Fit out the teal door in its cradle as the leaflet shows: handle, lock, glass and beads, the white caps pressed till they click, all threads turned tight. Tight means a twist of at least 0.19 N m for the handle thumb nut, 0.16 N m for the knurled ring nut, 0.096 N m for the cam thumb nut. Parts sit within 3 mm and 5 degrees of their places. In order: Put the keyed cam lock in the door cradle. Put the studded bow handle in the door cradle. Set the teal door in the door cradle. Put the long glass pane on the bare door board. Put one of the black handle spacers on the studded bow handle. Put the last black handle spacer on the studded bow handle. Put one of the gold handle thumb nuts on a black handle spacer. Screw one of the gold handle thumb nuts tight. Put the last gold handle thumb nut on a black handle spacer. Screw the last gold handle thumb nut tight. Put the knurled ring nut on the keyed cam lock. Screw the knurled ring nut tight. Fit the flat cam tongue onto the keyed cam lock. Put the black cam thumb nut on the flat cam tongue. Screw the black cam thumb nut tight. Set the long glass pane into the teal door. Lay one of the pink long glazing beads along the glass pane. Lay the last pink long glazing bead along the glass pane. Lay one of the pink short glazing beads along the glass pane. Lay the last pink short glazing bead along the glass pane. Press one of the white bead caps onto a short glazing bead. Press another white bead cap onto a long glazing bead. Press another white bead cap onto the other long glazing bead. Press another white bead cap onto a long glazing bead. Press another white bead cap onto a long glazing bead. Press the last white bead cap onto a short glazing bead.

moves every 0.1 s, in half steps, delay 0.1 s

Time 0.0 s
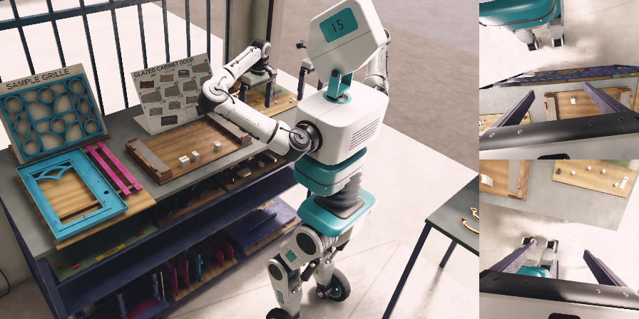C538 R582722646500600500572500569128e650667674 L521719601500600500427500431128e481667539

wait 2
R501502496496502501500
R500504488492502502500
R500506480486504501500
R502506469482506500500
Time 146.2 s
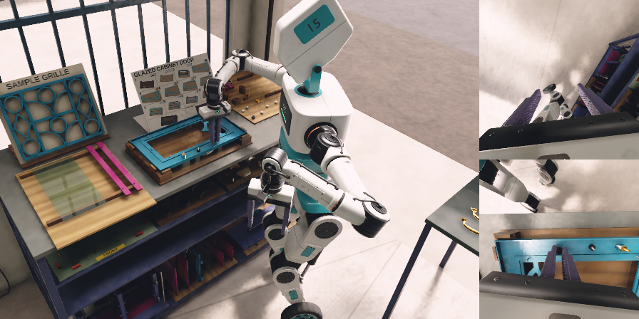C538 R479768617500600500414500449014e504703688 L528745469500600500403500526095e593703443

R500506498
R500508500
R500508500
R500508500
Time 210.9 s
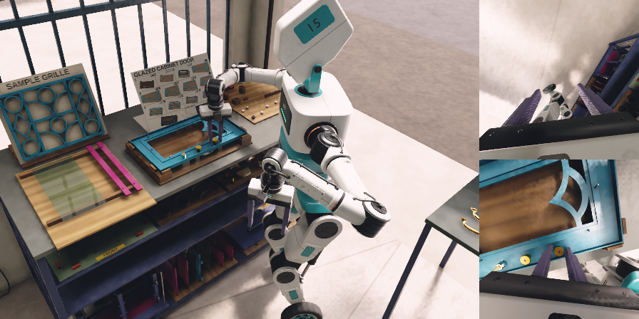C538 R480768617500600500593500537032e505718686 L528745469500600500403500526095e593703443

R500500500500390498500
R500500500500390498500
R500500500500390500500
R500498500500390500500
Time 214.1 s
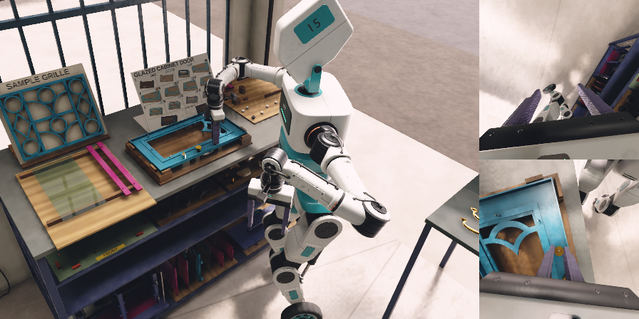C538 R480768617500600500520500402022e505712687 L528745469500600500403500526095e593703443

R500500500500610502500
R500500500502610500500
R500500502502610500500e497498496
R500500502500610500500
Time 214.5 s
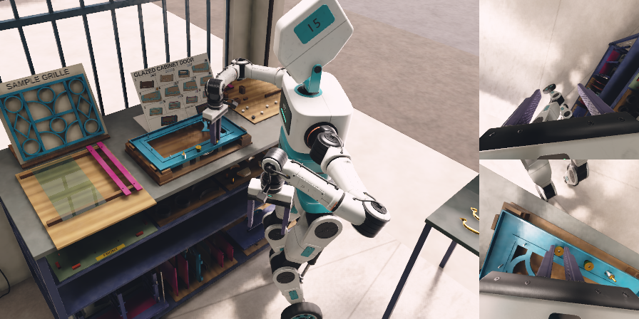C538 R480768617500600500441500419022e505713687 L528745469500600500403500526095e593703443

R500500502502610500500
R500500502502612500500
R500500502502612502500
R500500502502610502500
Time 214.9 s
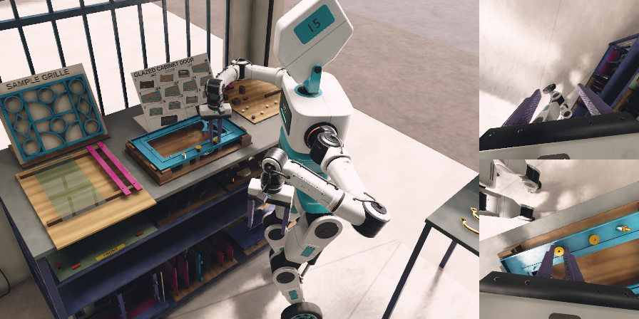C538 R480768617500600500401500490022e505714687 L528745469500600500403500526095e593703443

R500500502500610500500e500498498
R500500502500610500500
R500500502500610500500
R500500502500610500500
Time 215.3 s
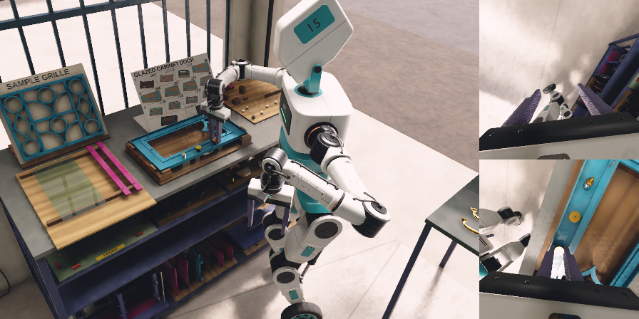C538 R480768617500600500425500566022e505714687 L528745469500600500403500526095e593703443

R500500502502610500500
R500500502502610500500
R500498502502610502500e500502502
R500498502502610502500
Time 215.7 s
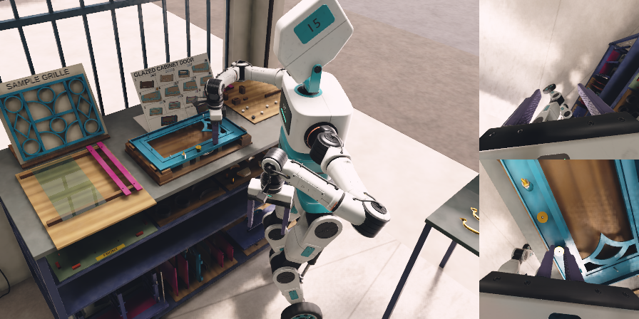C538 R480768617500600500499500600022e505716686 L528745469500600500403500526095e593703443

R500498500502612500500
R500498500500612500500
R500498500500610502500e500500500
R500498500500610502510
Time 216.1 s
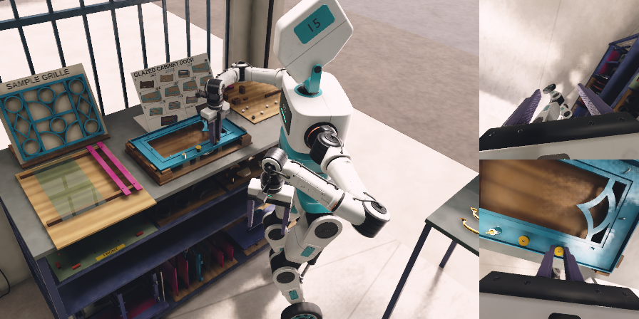C538 R480768617500600500573500568022e505717686 L528745469500600500403500526095e593703443

R500498500500610500500
R500498500500602500500
R500498500500564502500
hold
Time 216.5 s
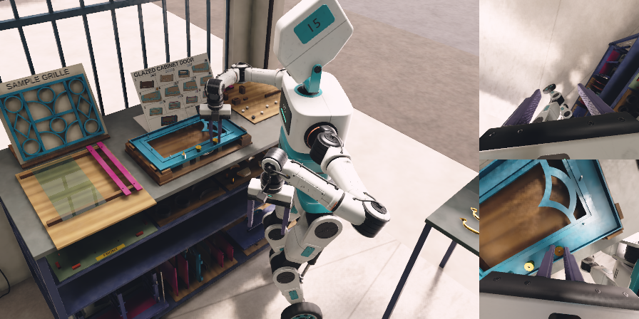C538 R480768617500600500600500498032e505718686 L528745469500600500403500526095e593703443

R500500500500504500500
R500502500
hold
hold
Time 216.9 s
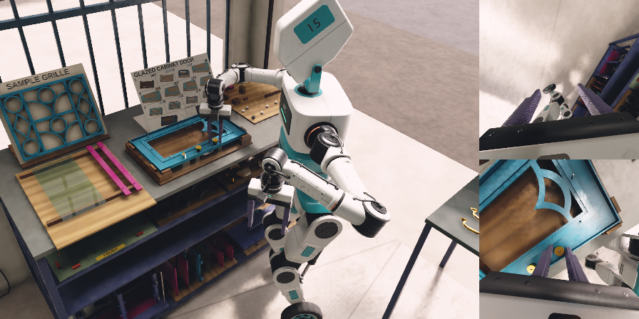C538 R480768617500600500600500494032e505718686 L528745469500600500403500526095e593703443

hold
R500500500500452500500
R500500500500406498500
R500500500500392498500e498488502
R500500500500390500500
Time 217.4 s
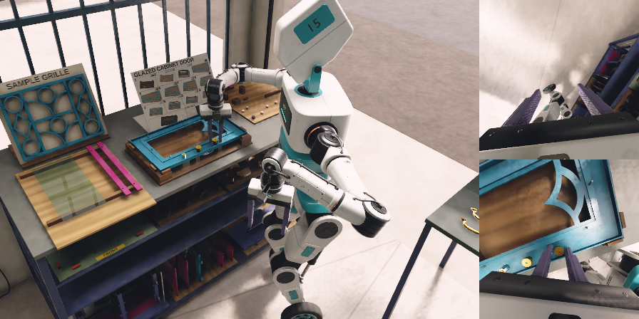C538 R480768617500600500596500528032e505718686 L528745469500600500403500526095e593703443

R500498500500390500500
R500500500500390500500
R500500500500390500500
R500500500500390500500
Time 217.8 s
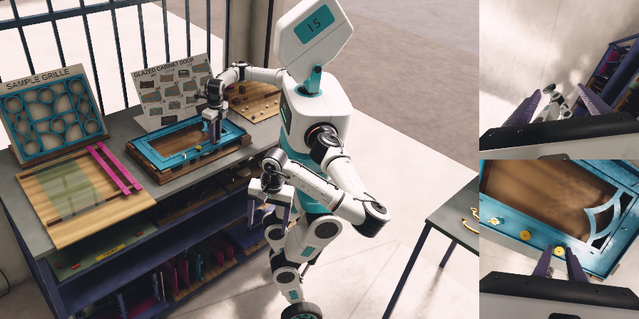C538 R480768617500600500544500590032e505716686 L528745469500600500403500526095e593703443

R500500500500390500500e501490504
R500500500500390500500
R500500500500390498500
R500500500500388498500
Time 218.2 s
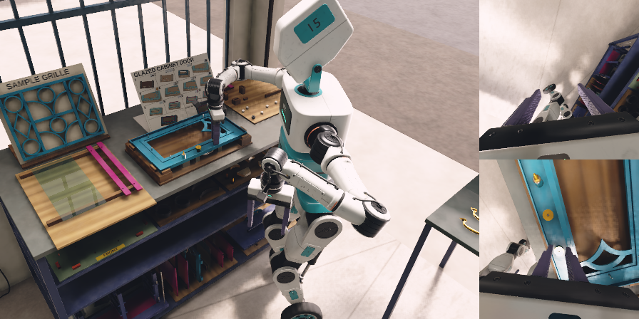C538 R480768617500600500464500593032e505715687 L528745469500600500403500526095e593703443

R500500500500388500500
R500500500500390500500
R500500500500390500500
R500500500500390500500e498488500
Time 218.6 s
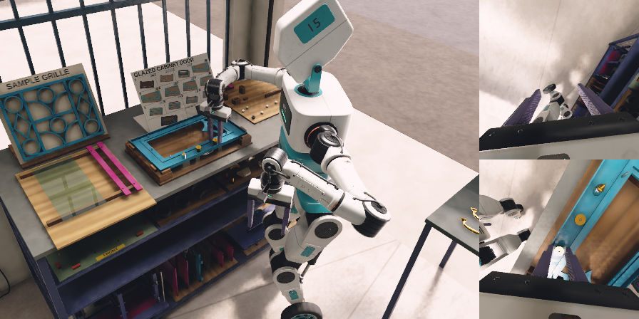C538 R480768617500600500406500535032e505715686 L528745469500600500403500526095e593703443

R500500500500390500500
R500500500500390500500
R500500500500390500500
R500500500500390500500
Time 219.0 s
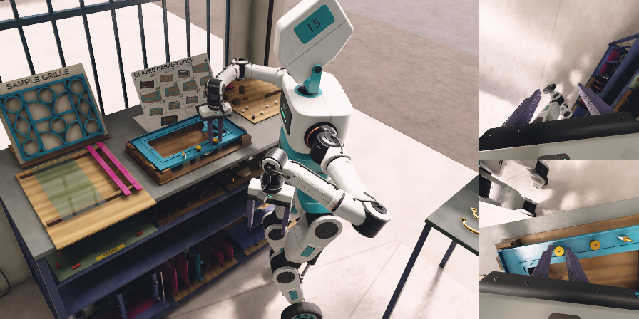C538 R480768617500600501411500454032e504713687 L528745469500600500403500526095e593703443

R500500500500390500500
R500500500500390498500
R500500500500390498500
R500500500500390500500e501490504
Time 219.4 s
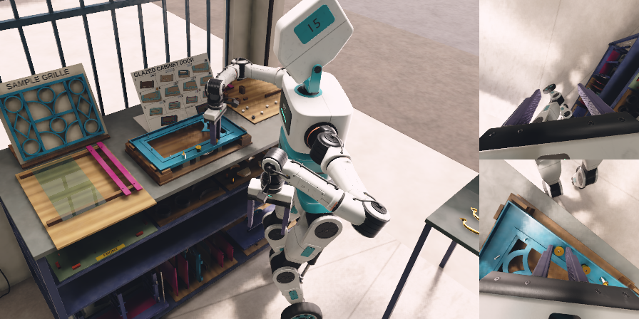C538 R480768617500600501474501404032e504713687 L528745469500600500403500526095e593703443

R500500500498390500500
R500498500498390498486
R500500500500390498500
R500500500500396500500
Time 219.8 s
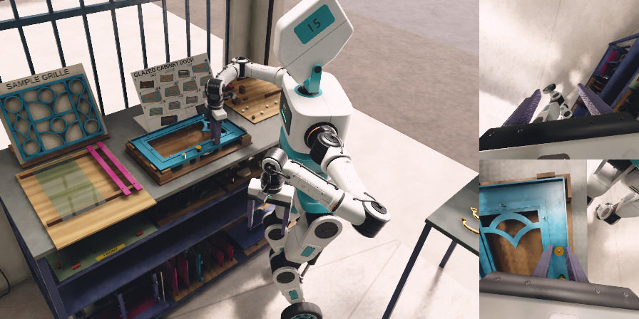C538 R480768617500600500554500416032e505712687 L528745469500600500403500526095e593703443

R500500500500436500500
R500500500500486500500
R500500500500542500500
R500500500500588500500
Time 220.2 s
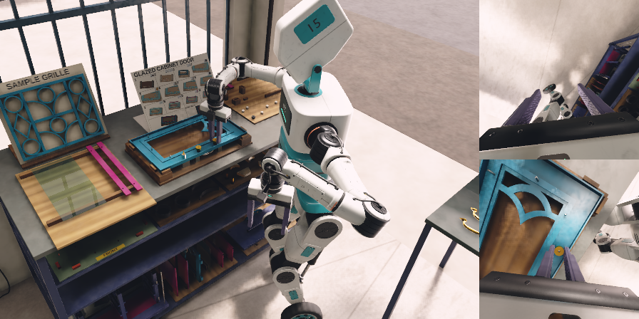C538 R480768617500600501586500449024e504712687 L528745469500600500403500526095e593703443

R500500500500608500494e500498500
R500500500500610502500
R500500500500610502500
R500500500500610500500
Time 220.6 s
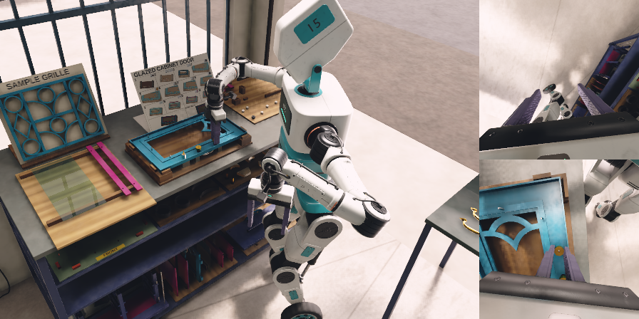C538 R480768617500600500530500405024e505712687 L528745469500600500403500526095e593703443

R500500500500610500500
R500500502502610500500
R500500502502610500500e500500502
R500500502502610502500
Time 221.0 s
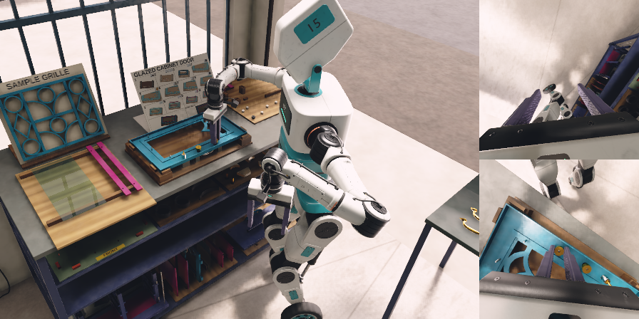C538 R480768617500600500450500413023e505713687 L528745469500600500403500526095e593703443

R500500502502610502500
R500500502500610500500
R500500502500612500500
R500500502500612500500e500498500
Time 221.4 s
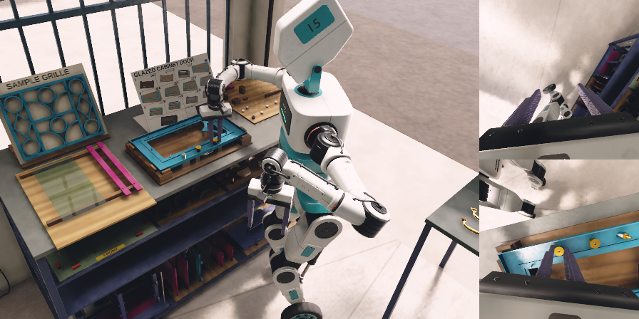C538 R480768617500600500402500478023e505714687 L528745469500600500403500526095e593703443

R500500500500610500500
R500500498500610500500
R500500500500610500500
R498500500500610500500
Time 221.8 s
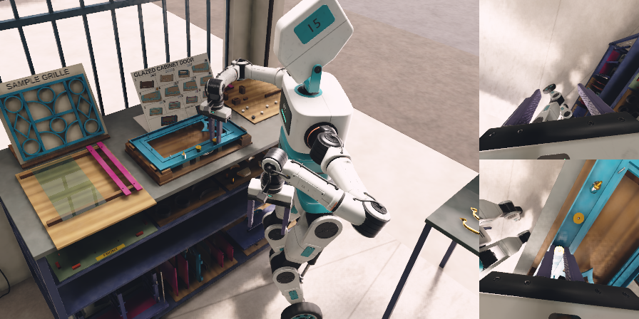C538 R480768617500600500419500558022e505714687 L528745469500600500403500526095e593703443

R498500500500610500500
R498498500500610502500e500500500
R498498500502610502500
R498498500502612500500
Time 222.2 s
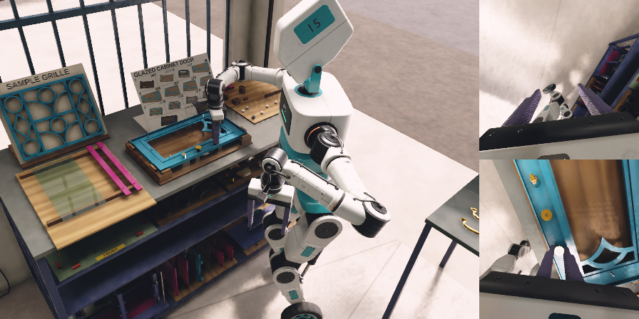C538 R480768617500600500488500599022e505716686 L528745469500600500403500526095e593703443

R498498500500612502500
R498498502500610502500
R498498502500610502500e500500498
R498498502502610502510
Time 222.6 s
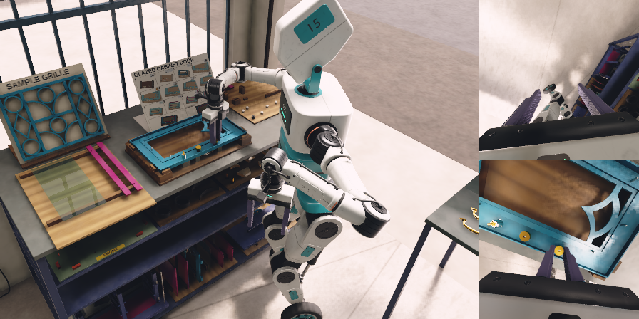C538 R480768617500600500565500576022e505717686 L528745469500600500403500526095e593703443

R498498502502610500500
R498498502500604500500
R500498502500564502500
R502502502500522500500
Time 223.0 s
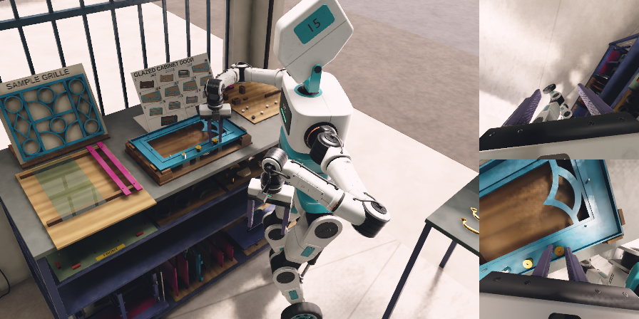C538 R479768617500600500600500504032e505718685 L528745469500600500403500526095e593703443

hold
R500500500500500500500
hold
hold
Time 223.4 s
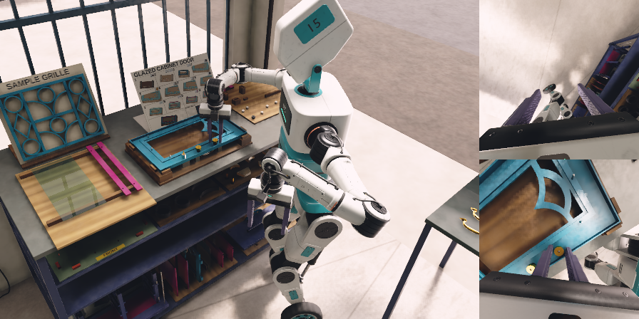C538 R480768617500600500600500494032e505718686 L528745469500600500403500526095e593703443

hold
R500500500500454500500
R500500500500410500500e498488500
R500500500500394500500
